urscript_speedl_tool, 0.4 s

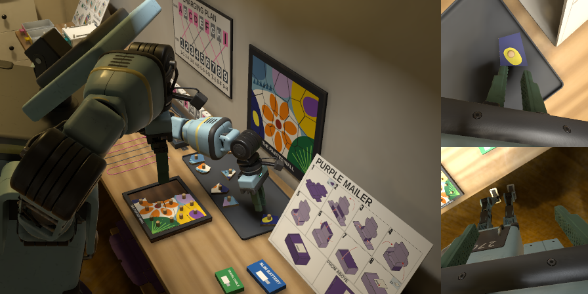R -124 579 848, 1 100 0, 22 0 -97, 110. L 118 1006 1228, 23 96 -12, -45 -1 -89, 21. Base. Camera 1873, 0 54 84, 100 0 0

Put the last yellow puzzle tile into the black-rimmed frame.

speedl(in_tool([0.000, 0.000, 0.000, 0.00, 0.00, 0.00]), a=5) # right
rq_move(0) # right
speedl(in_tool([0.037, -0.014, 0.048, 0.06, -0.03, -0.17]), a=5) # left
rq_move(207) # left
set_base([0.000, 0.000, 0.000])
